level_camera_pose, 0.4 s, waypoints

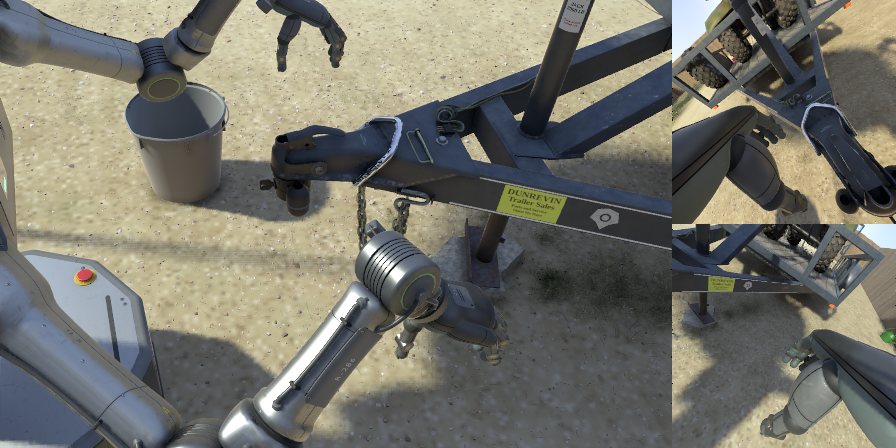R 175 823 595, -8 99 8, 96 6 28, 95, tips 18 -1 148, 25 112 149, 5 113 149, -15 113 145, -33 113 127. L -29 815 1295, 0 100 -2, -97 0 -24, 94, tips 18 0 148, 25 -111 149, 5 -112 149, -15 -113 145, -33 -113 127. Camera 1462, 2 71 71, 100 -3 0
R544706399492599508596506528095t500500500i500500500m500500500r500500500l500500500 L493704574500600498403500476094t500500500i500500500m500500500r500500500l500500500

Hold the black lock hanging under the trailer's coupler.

R535715424467587537594529517087t500505500i500497500m500496500r500495500l500497501 L495706572500599489401502513063t500484500i500517500m500518500r500518500l500512503
